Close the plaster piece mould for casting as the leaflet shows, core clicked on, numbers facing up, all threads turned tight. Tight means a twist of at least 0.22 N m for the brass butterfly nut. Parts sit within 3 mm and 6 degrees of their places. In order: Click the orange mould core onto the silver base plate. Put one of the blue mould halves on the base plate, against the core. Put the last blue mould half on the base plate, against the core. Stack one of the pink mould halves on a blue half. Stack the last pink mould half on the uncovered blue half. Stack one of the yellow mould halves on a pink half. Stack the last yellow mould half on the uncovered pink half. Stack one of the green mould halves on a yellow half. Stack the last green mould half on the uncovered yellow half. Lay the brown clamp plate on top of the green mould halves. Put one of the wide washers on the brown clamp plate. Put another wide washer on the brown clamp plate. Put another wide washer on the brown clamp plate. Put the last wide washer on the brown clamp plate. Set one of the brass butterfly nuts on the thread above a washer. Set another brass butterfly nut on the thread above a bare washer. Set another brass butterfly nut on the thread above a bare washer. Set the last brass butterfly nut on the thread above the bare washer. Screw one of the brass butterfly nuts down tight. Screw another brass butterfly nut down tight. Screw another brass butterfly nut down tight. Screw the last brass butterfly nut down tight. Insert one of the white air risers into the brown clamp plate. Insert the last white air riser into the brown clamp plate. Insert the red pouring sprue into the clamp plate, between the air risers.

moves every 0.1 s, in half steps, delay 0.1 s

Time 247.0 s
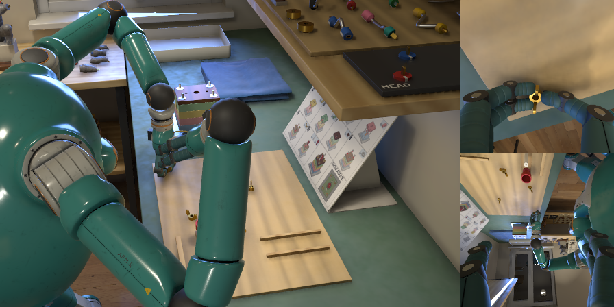C531 R486637480474564573406500467126t500425646i512574647m488574647e488664403 L456716584500600500478500403006t500513629i512490630m488489631e417622638

L510464520500490500500
L518456536500480500500
L528452557500470500500
L536454573500460500500
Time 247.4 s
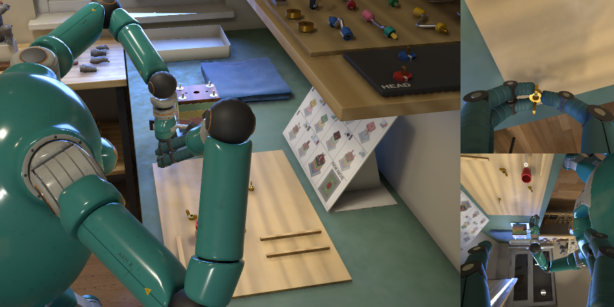C531 R486637480474564573406500467126t500425646i512574647m488574647e488664403 L459707590500600500488500401006t500513629i512490630m488489631e410617640

L542456584500454500500
L544460590501452502500e477484503
L545462591501452502500e485486501
L545462591502452499500e493488499
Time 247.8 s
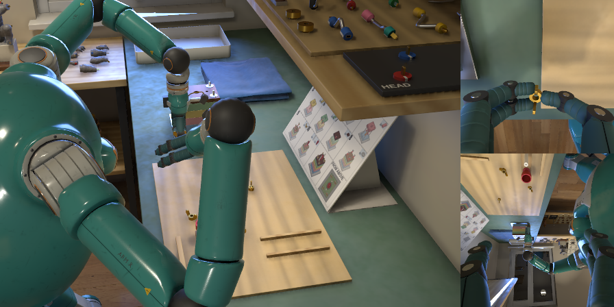C531 R486637480474564573406500467126t500425646i512574647m488574647e488664403 L468697609500600499524500403006t500513629i512490630m488489631e405614641

L544462592502450499500e501492497
L546460593502450499500
L545462591501452502500
L544460588503452501500
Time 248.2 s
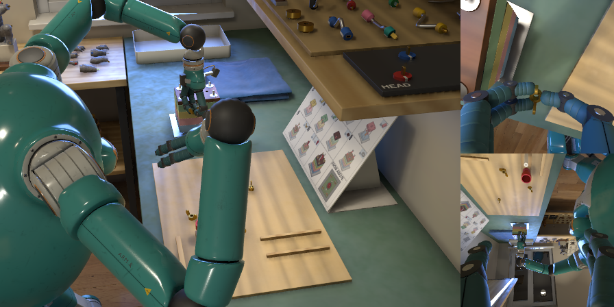C531 R486637480474564572406500467126t500425646i512574647m488574647e488664403 L478689629500600499558500419006t500513629i512490630m488489631e407613640

L537466580502458499500
L533472566502464499500
L524482548502474499500
L514488529502484499500
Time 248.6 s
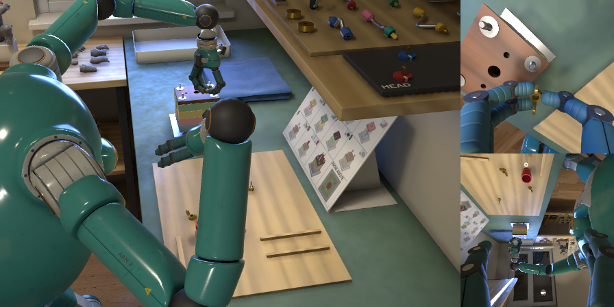C531 R486637480474564572406500467126t500425646i512574647m488574647e488664403 L486681645500600499580500440006t500513629i512490630m488489631e412613638

L504494513
L502498504
hold
hold
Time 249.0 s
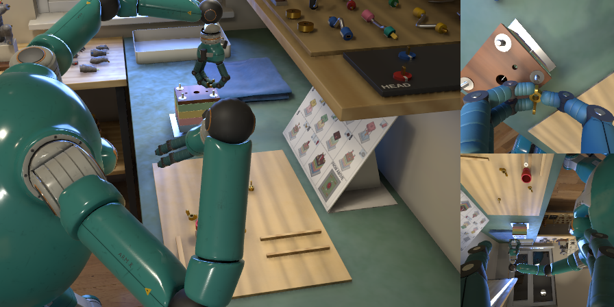C531 R486637480474564573406500467126t500425646i512574647m488574647e488664403 L487680648500600500582500443006t500513629i512490630m488489631e413613638

L504506504
L507512510
L507516510
L506516508
L504516504
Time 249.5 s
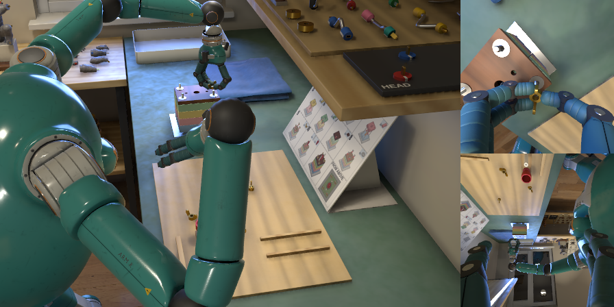C531 R486637480474564572406500467126t500425646i512574647m488574647e488664403 L489683650500600500582500443006t500513629i512490630m488489631e415615638

L500518500
L500516500
L500512500
L500506500
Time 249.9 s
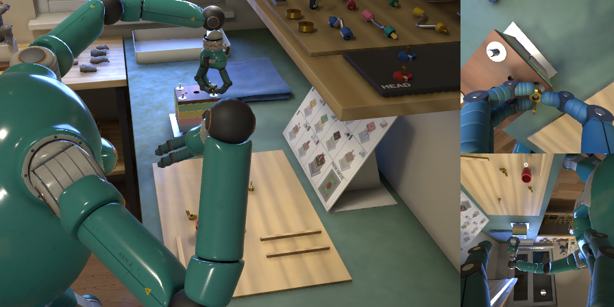C531 R486637480474564572406500467126t500425646i512574647m488574647e488664403 L489687650500600500582500443006t500513629i512490630m488489631e415617638

Lt500496499m500505497
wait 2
Lt500498499i500502499m500503499
Lt500500499i500500501m500500501
Lt500501499i500498500m500498500
Lt500503500i500497500m500497500
Lt500504499i500496499m500496499
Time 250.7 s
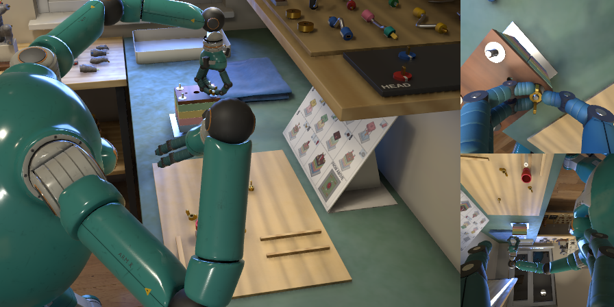C531 R486637480474564573406500467126t500425646i512574647m488574647e488664403 L489687650500600500582500443009t500515629i512489631m488488631e415617638

Lt500504500i500494500m500495500
Lt500502500m500496500
hold
hold
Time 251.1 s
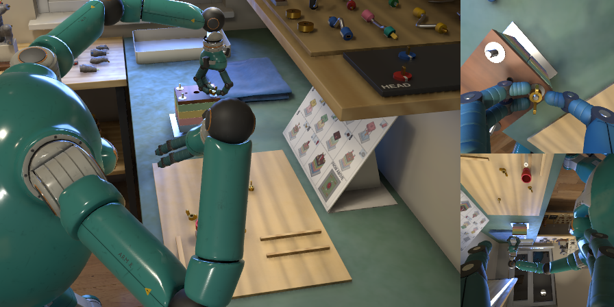C531 R486637480474564573406500467126t500425646i512574647m488574647e488664403 L489687650500600500582500443018t500518629i512483631m488483631e415617638

hold
L500496500
L500484500
L502472495500498500500e503484496
L505466484500496500500e504478494
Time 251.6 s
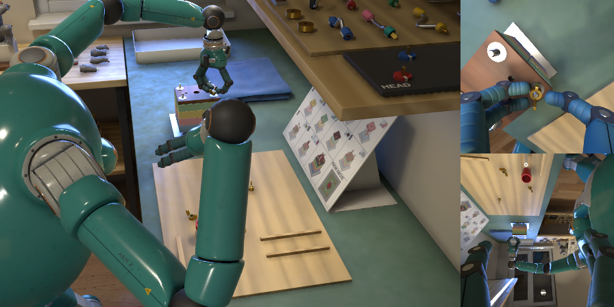C531 R486637480474564572406500467126t500425646i512574647m488574647e488664403 L489684650500600500583500444018t500518629i512483631m488483631e415615637

L510472466500494500500t500505500i500495500m500495500
L516482447500492500500
L522500431500488500500
L525518416498484501500
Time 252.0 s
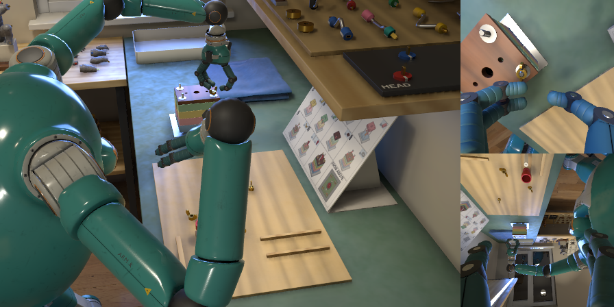C531 R486637480474564572406500467126t500425646i512574647m488574647e488664403 L492680639500600500586500450027t500522629i512479631m488478631e418612636

L528528408498482501500
L530532407500482500500
L529532405500482500500e546502475
L529532405500482500500e549498469
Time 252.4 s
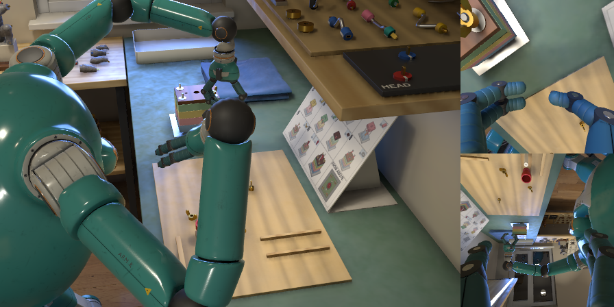C531 R486637480474564572406500467126t500425646i512574647m488574647e488664403 L499687618500600500592500462028t500523629i512478631m488478631e426613631

L529532405500484500500
L529532405500484500500
L527532406498482501500
L530530407499482498500
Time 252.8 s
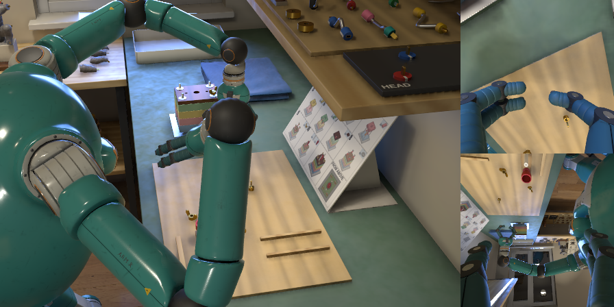C531 R486637480474564572406500467126t500425646i512574647m488574647e488664403 L505694597500600500597500474028t500523629i512478631m488478631e438615623

L529532405500482500500
L527532406500484500500
L528534408500484500500
L527534415500484500500e545518442
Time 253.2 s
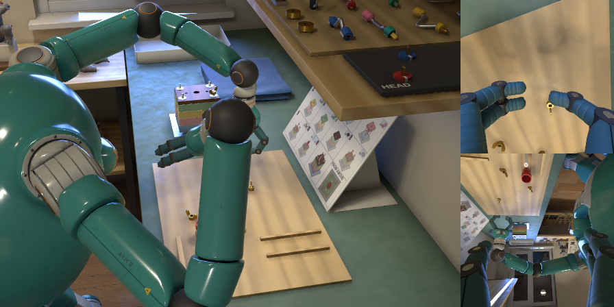C531 R486637480474564572406500467126t500425646i512574647m488574647e488664403 L511701576499600500599501487028t500523629i512478631m488478631e450619612

L522534427499486498500e537516448
L518530442499490498500
L511526463500494500500
L505520482500496500500
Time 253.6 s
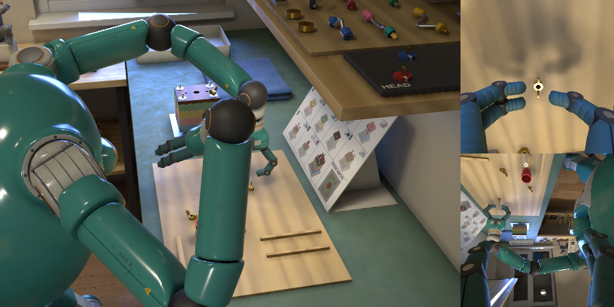C531 R486637480474564572406500467126t500425646i512574647m488574647e488664403 L515708563499600500600501495028t500523629i512478631m488478631e457623602

L502512495
L502504499
hold
hold
L499512503
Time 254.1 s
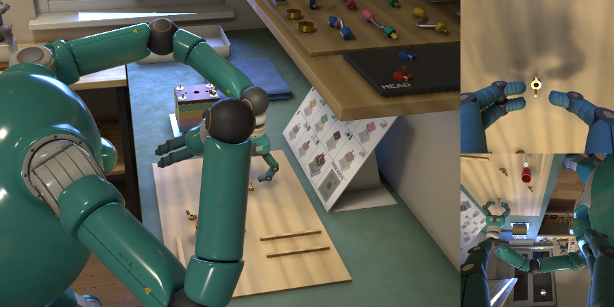C531 R486637480474564573406500467126t500425646i512574647m488574647e488664403 L516710562500600500600500496028t500523629i512478631m488478631e457624601

L498524505
L497528504
L498526501
L500522500
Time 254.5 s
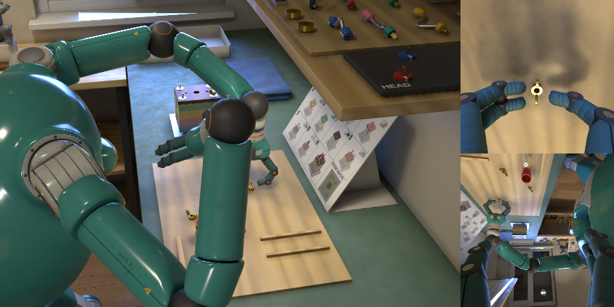C531 R486637480474564572406500467126t500425646i512574647m488574647e488664403 L515714563500600500600500496028t500523629i512478631m488478631e458627601

L502516499
L500508500
hold
hold
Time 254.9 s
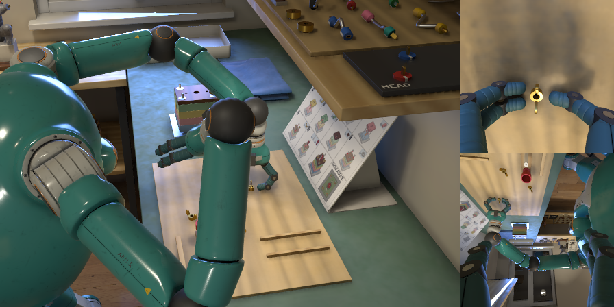C531 R486637480474564572406500467126t500425646i512574647m488574647e488664403 L515717563500600500600500496028t500523629i512478631m488478631e458629601

L500502500
hold
Lt500494500i500505500m500505500
hold
L500504500i500505500m500505500
Lt500497500i500505500m500505500
L500502500i500505500m500505500
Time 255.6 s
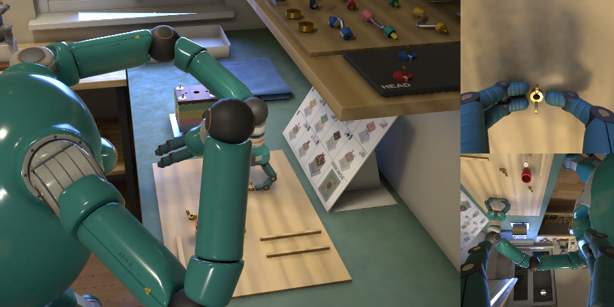C531 R486637480474564573406500467126t500425646i512574647m488574647e488664403 L515717563500600500600500496018t500518629i512483630m488483630e458629601

Lt500498500i500505500m500505500
Lt500497500i500505500m500505500
Lt500497500i500504500m500505500
Lt500496500i500504500m500505500
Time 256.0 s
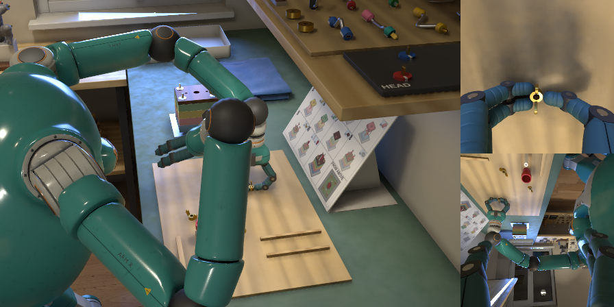C531 R486637480474564573406500467126t500425646i512574647m488574647e488664403 L515717563500600500600500496010t500515629i512488630m488489630e458629601

Lt500502500i500499500m500502500
Lt500499499i500501499m500500499
Lt500497498i500502498m500501498
Lt500495498i500504499m500502499
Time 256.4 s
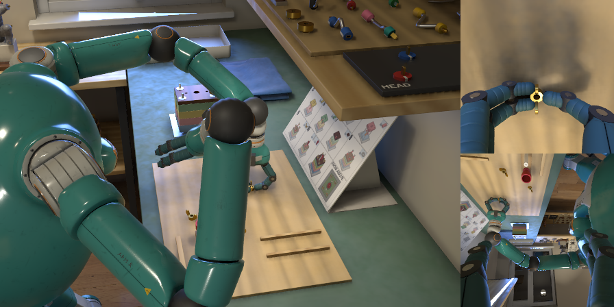C531 R486637480474564573406500467126t500425646i512574647m488574647e488664403 L515717563500600500600500496008t500515629i512489630m488490630e458629601

L500502500m500503499
Li500504499
Lt500496499m500504499
L500504500
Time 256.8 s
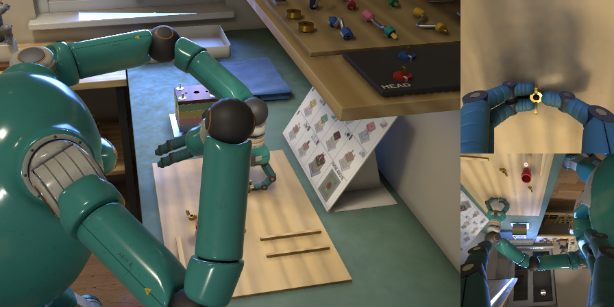C531 R486637480474564573406500467126t500425646i512574647m488574647e488664403 L515717563500600500600500496006t500514628i512490630m488491630e458629601

Li500504499
hold
hold
L500494500
L500486500
